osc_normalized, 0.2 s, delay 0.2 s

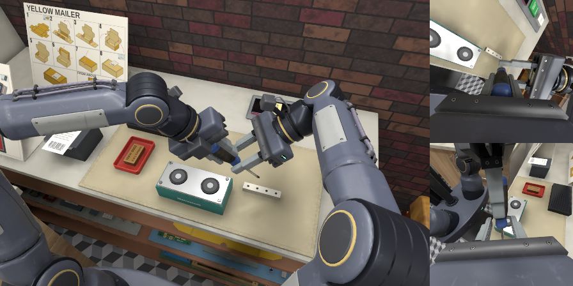R 422 -71 1006, -40 68 -62, 87 50 -1, 41. L 409 -52 1033, 28 -49 -83, 42 -71 56, 29. Base. Camera 69 -184 1542, 56 25 -79, 37 -93 -4

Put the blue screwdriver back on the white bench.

[0.000, 0.000, 0.002, 0.000, 0.000, 0.000, 1.00, 0.001, 0.001, -0.004, -0.002, -0.012, 0.001, 0.13, 0.000, 0.000, 0.000]
